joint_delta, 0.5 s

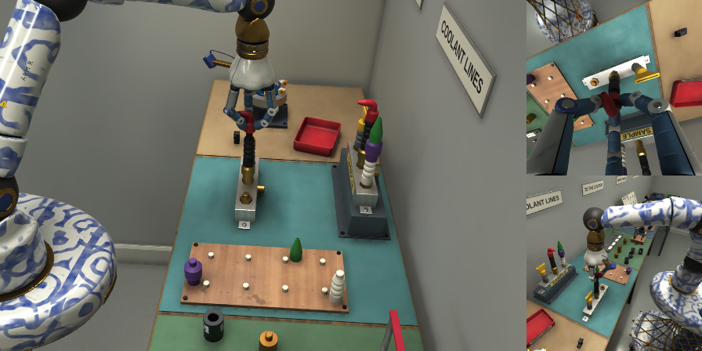R joints -74 35 -50 79 26 78 -21, 432 343 191, 0 -1 -100, 70 71 -1, 17, tips 0 -17 145, 14 8 144, -14 9 144. Torso joints 520. Base. Camera 573 -573 760, -9 79 -61, 99 15 4

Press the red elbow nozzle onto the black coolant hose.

R502510510523506469494497t500524485i470482476m530482475 B500500500
